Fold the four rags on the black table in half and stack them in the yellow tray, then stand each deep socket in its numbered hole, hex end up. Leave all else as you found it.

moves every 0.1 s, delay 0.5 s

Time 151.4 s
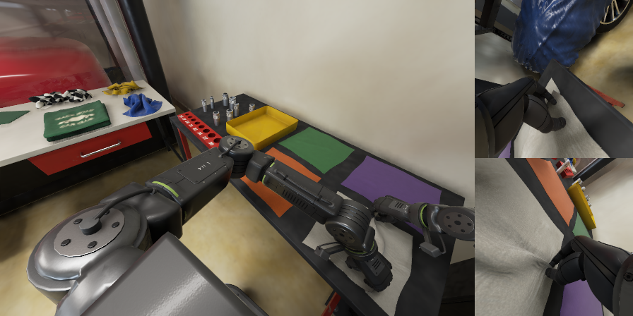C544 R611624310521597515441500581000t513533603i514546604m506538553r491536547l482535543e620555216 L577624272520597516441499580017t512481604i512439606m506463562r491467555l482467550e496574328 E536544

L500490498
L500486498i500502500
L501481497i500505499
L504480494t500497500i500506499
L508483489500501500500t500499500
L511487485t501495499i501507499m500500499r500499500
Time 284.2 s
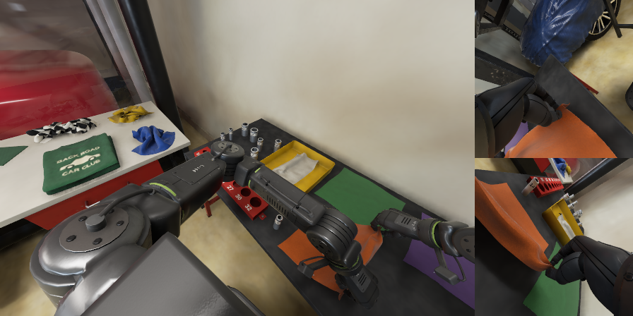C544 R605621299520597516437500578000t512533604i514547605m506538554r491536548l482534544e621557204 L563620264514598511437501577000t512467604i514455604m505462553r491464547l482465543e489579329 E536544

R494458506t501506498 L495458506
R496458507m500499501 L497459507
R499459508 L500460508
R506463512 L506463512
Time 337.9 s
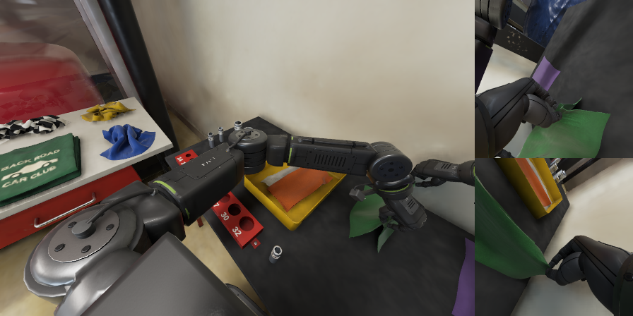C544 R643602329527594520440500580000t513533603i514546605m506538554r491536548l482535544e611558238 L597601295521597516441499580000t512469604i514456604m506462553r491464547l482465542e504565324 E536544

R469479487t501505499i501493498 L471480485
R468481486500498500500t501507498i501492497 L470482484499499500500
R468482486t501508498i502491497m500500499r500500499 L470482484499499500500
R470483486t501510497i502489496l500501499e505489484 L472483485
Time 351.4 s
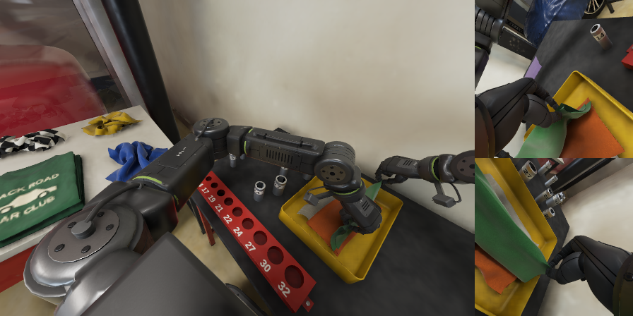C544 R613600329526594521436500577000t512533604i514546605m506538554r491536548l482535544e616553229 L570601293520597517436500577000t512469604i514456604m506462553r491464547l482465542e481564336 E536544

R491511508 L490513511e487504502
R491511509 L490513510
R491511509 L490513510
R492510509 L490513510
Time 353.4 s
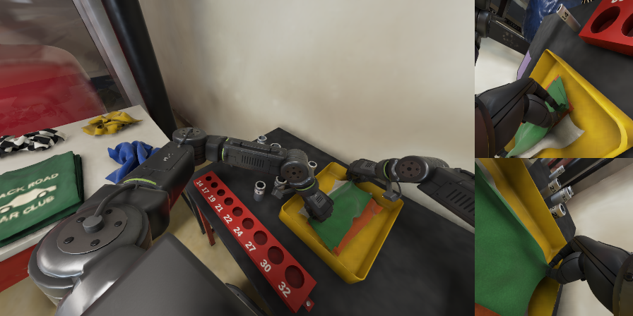C544 R604614340526594522436500577000t512533604i514546605m506538554r491536548l482535544e609559241 L558618307520597516436501577000t512469604i514456604m506462553r491464547l482465542e464572337 E536544

hold
R501496497 L502496497
R502492495 L504492494
R505486492 L507487490
R507481490 L510482487
R509475487 L513477483
R511471484 L515473480501500500500
R512467483 L515470479e524483499
R512465483 L515469479
R510462485 L513468482
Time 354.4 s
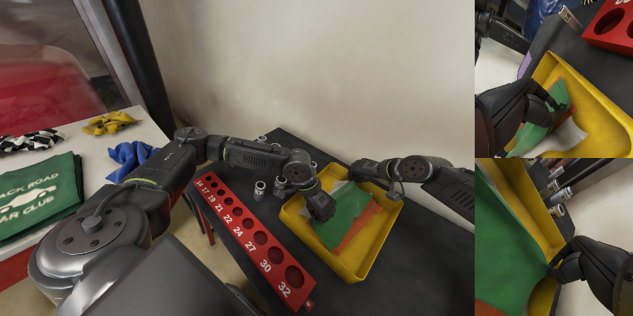C544 R604612339526594522436500577000t512533604i514546605m506538554r491536548l482535544e610558240 L559616306520597516436501577000t512469604i514456604m506462553r491464547l482465542e466572337 E536544

R507461487 L511467484
R505459489e502479492 L509466488500501499500
R503458492e501480494 L506467490e513483499
R503457493e500481495 L505468493
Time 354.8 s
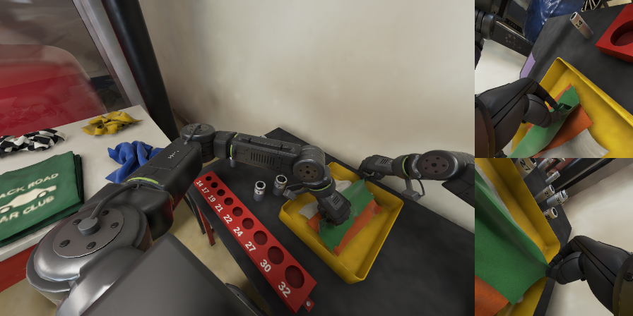C544 R608604335526594522436500577000t512533604i514546605m506538554r491536548l482535544e613555235 L564609301520597516436500577000t512469604i514456604m506462553r491464547l482465542e472568337 E536544

R502458493e499481497 L504468494
R502458493e499484498 L503468494
R502459493e498483499 L503469494
R501461494 L503471495
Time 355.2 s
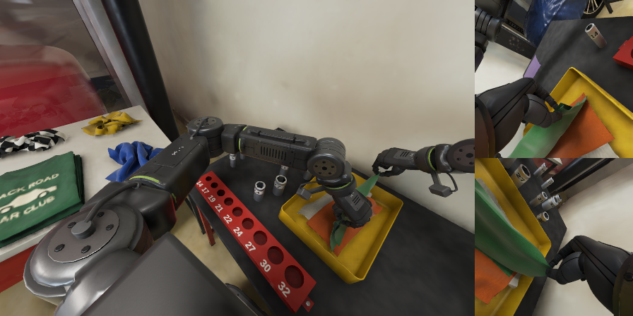C544 R611593331526594522436500577000t512533604i514546605m506538554r491536548l482535544e615550231 L568599296520597517436500577000t512469604i514456604m506462553r491464547l482465542e478563337 E536544

R501466495 L502475495
R500473496 L501479496
R500479497 L501484497
hold
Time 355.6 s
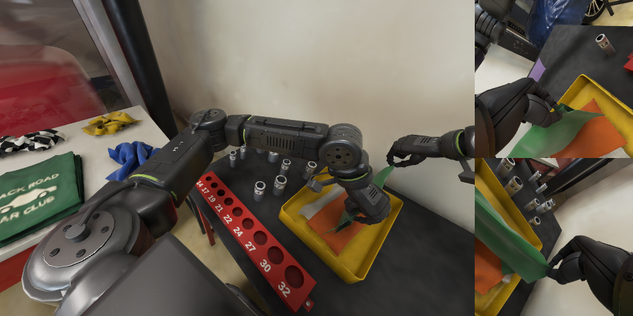C544 R612581330526594522436500577000t512533604i514546605m506538554r491536548l482535544e615543229 L569590294520596517437500578000t512469604i514456604m506462553r491464547l482465542e481558337 E536544

R499493499
hold
R499498499
hold
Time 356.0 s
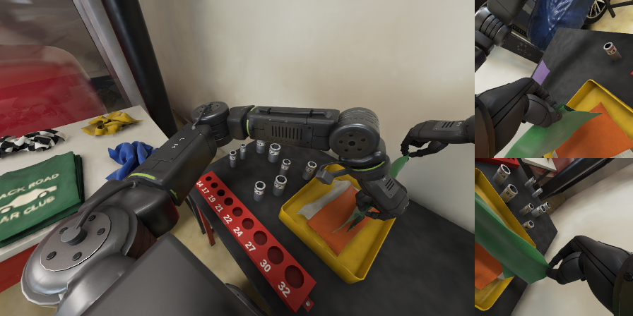C544 R613570328526594522436500577000t512533604i514546605m506538554r491536548l482535544e614539229 L570582293521596517437500578000t512469604i514456604m506462553r491464547l482465542e483553336 E536544

hold
hold
hold
hold
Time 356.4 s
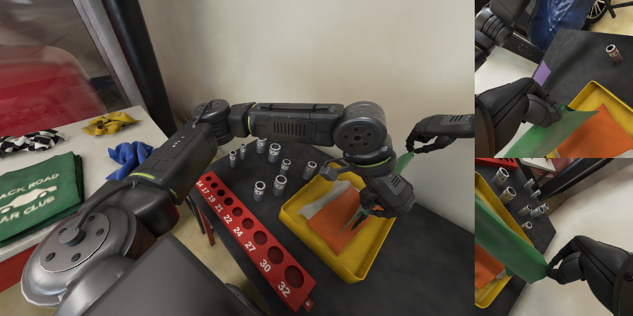C544 R613566327526594522436500577000t512533604i514546605m506538554r491536548l482535544e614538229 L571579292520596517437500578000t512469604i514456604m506462553r491464547l482465542e484552336 E536544

B499498500
B495489501
B490475501
B484461501
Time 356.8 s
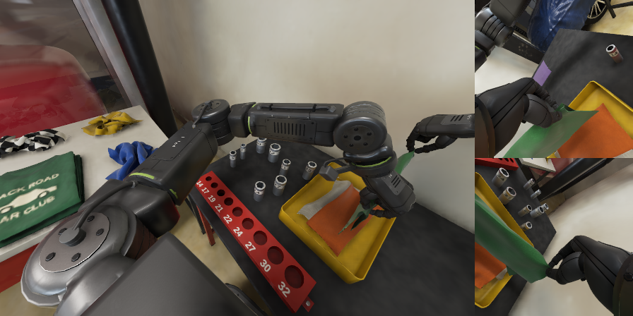C544 R613566327526594522436500577000t512533604i514546605m506538554r491536548l482535544e614538229 L571579292521596517437500578000t512469604i514456604m506462553r491464547l482465542e484552336 E536544

B480451501
L502499496 B477445502
B477445502
B479450502
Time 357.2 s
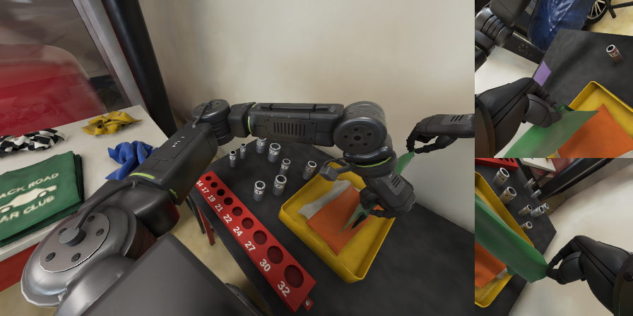C544 R613566327526594521436500577000t512533604i514546605m506538554r491536548l482535544e615538228 L571579292521596516437501578000t512469604i514456604m506462553r491464547l482465542e485552335 E536544

B484460502
B489473501
B495488500
hold
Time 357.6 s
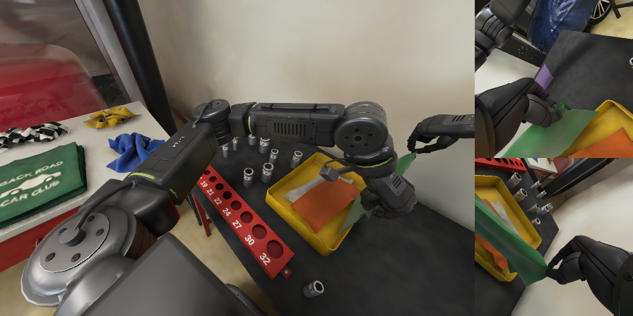C544 R613566327526594522436500577000t512533604i514546605m506538554r491536548l482535544e614538228 L571579292521596517437500578000t512469604i514456604m506462553r491464547l482465542e484552336 E536544

hold
hold
hold
hold
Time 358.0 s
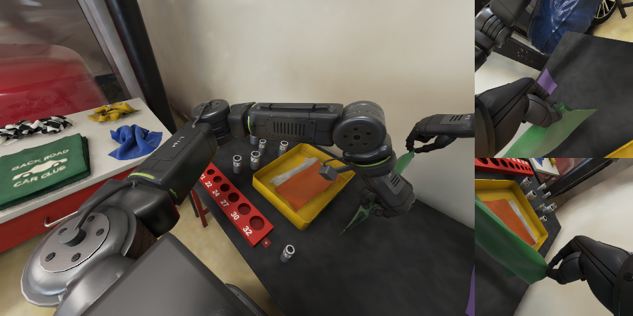C544 R612566328526594522436500577000t512533604i514546605m506538554r491536548l482535544e613538231 L570579293520596517437500578000t512469604i514456604m506462553r491464547l482465542e483552337 E536544

hold
hold
hold
hold
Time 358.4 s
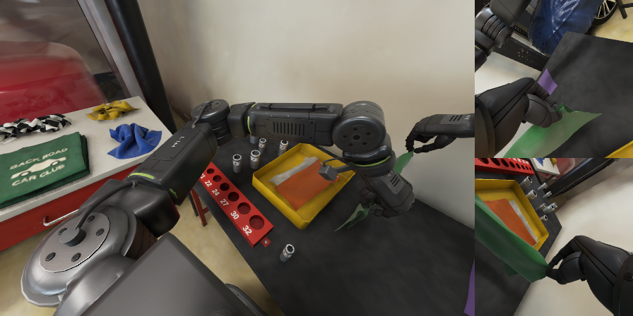C544 R613566327526594521436500577000t512533604i514546605m506538554r491536548l482535544e614538228 L571579292521596516437500578000t512469604i514456604m506462553r491464547l482465542e484552335 E536544

hold
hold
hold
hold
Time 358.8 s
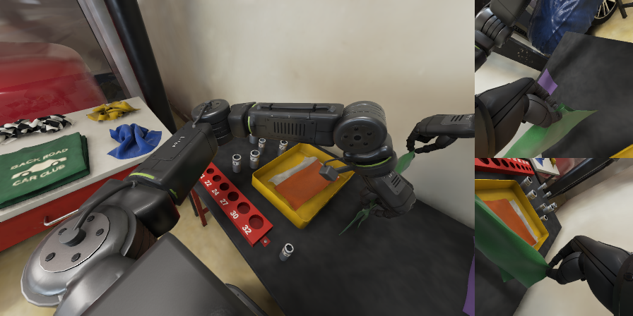C544 R613566327526594522436500577000t512533604i514546605m506538554r491536548l482535544e614538229 L571579292521596517437500578000t512469604i514456604m506462553r491464547l482465542e484552336 E536544

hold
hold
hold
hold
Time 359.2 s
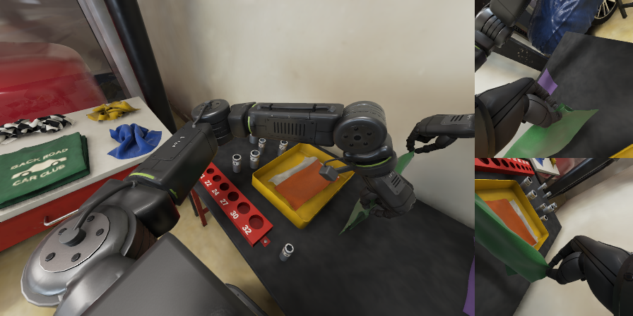C544 R613566327526594522436500577000t512533604i514546605m506538554r491536548l482535544e614538229 L571579292521596517437500578000t512469604i514456604m506462553r491464547l482465542e484552336 E536544

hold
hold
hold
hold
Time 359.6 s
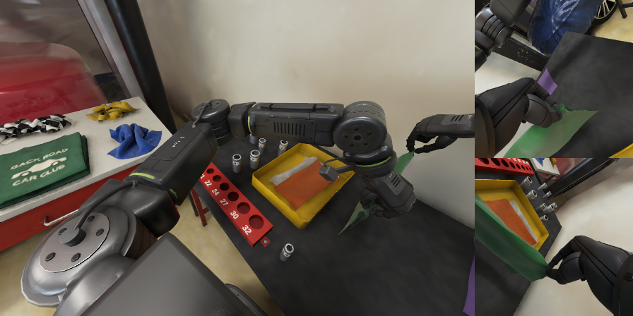C544 R613566327526594522436500577000t512533604i514546605m506538554r491536548l482535544e614538229 L571579292521596517437500578000t512469604i514456604m506462553r491464547l482465542e484552336 E536544

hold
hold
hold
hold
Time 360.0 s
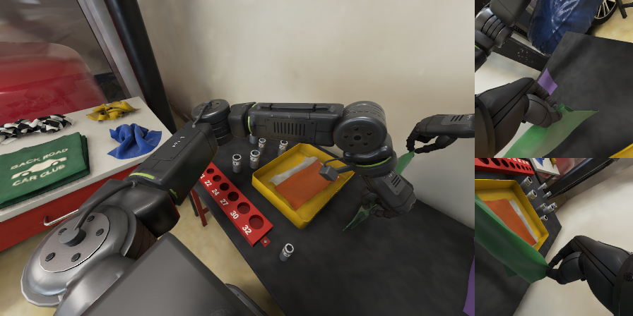C544 R613566327526594522436500577000t512533604i514546605m506538554r491536548l482535544e614538229 L571579292521596517437500578000t512469604i514456604m506462553r491464547l482465542e484552336 E536544

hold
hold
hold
R498503500 L499503500
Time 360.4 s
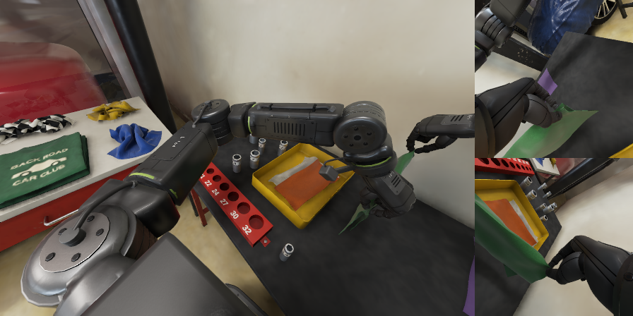C544 R613566327526594522436500577000t512533604i514546605m506538554r491536548l482535544e614538229 L571579292521596517437500578000t512469604i514456604m506462553r491464547l482465542e484552336 E536544

R498507500 L498508500
R497514501 L498514500
R497520502 L498520501
R496526504 L497526502
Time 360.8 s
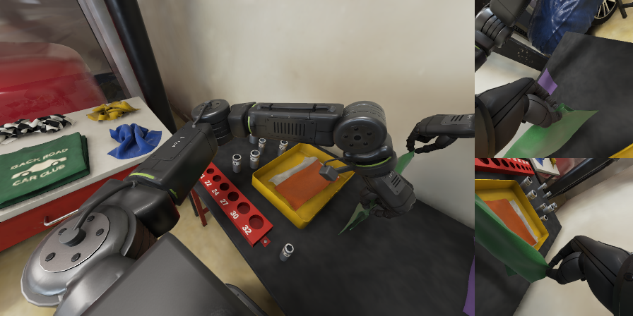C544 R613566327526594522436500577000t512533604i514546605m506538554r491536548l482535544e614538229 L571579292521596517437500578000t512469604i514456604m506462553r491464547l482465542e484552336 E536544

R495530504 L497531502
R494533505500501500500 L497533502
R495534504 L497534501
R499533499e502514498 L500533497
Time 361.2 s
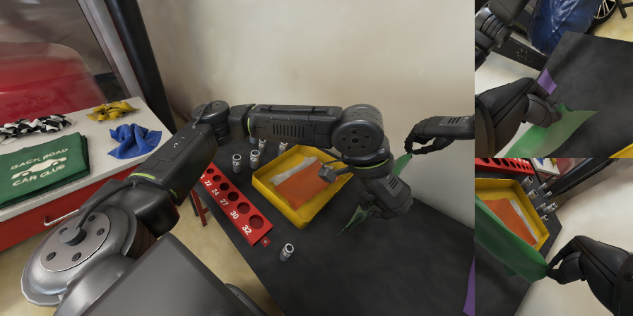C544 R613567327526594522436500577000t512533604i514546605m506538554r491536548l482535544e614539229 L571580292521596516437500578000t512469604i514456604m506462553r491464547l482465542e484553336 E536544

R504531493e504513492 L504530492
R509528486e506513486 L509526487
R514524481501500500500e507513483 L512522483500500500500
R515524478e507513481 L513519482
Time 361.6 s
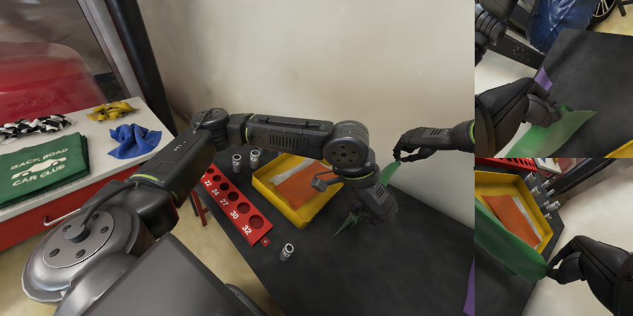C544 R612577329526594521437500577000t512533604i514546605m506538554r491536548l482535544e615543229 L570590293521596516437500578000t512469604i514456604m506462553r491464547l482465542e482558336 E536544

R516523478e506511480 L512517482
R516524478e505512482 L511514485e515507493
R516523479 L509514486
R516524479 L509513487
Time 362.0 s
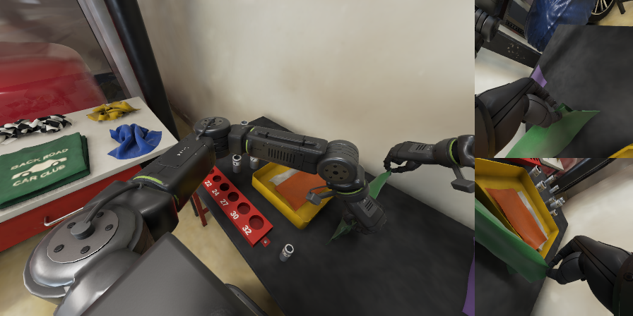C544 R612587328526594521437500578000t512533604i514546605m506538554r491536548l482535544e616548228 L571600292521596516437500578000t512469604i514456604m506462553r491464547l482465542e483564335 E536544

R515524479 L509514487
R515525479 L509514488
R515524479 L508514488
R515524479 L508514488
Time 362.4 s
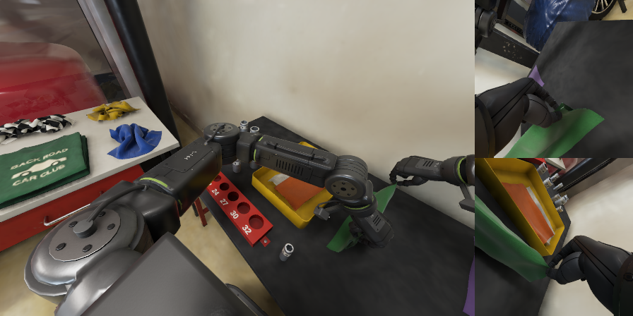C544 R617594322526594522437499578000t512533604i514546605m506538554r491536548l482535544e618550221 L575605286520597516437500578000t512469604i514456604m506462553r491464547l482465542e488566333 E536544

R515524479 L508513487
R515524479 L508513487
R516525479 L509513488
R515525479 L508514488
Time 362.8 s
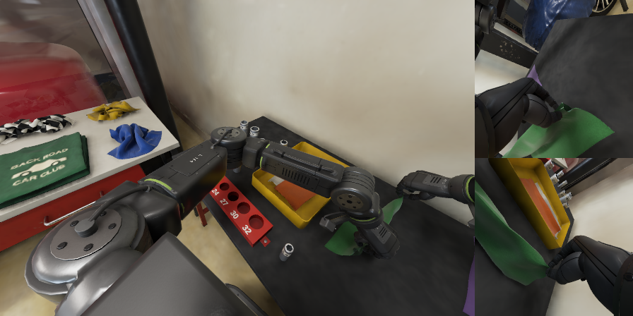C544 R623602315526594522437499578000t512533604i514546605m506538554r491536548l482535544e619555215 L579610283520597516437500578000t512469604i514456604m506462553r491464547l482465542e492568331 E536544

R515524480 L508514488
R514522481 L507512489
R512519483 L507510490
R509515486 L505508492
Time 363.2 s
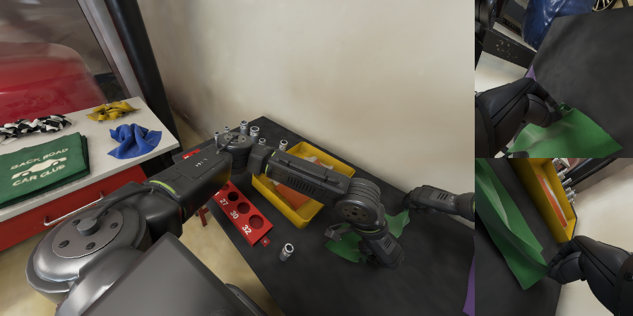C544 R628610309526594522437499578000t512533604i514546605m506538554r491536548l482535544e620558210 L582614279520597516437500578000t512469604i514456604m506462553r491464547l482465542e496571328 E536544

R507511490e500502498 L504507493
R504507494
R501503497
hold
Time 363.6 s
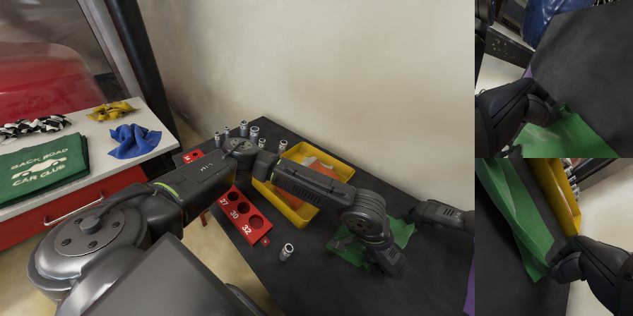C544 R633618303526594522437499578000t512533604i514546605m506538554r491536548l482535544e620562206 L585619275520597516437500578000t512469604i514456604m506462553r491464547l482465542e499574326 E536544

R499499499
hold
hold
Rt501503499i501495498m500499501r500500501l500500501
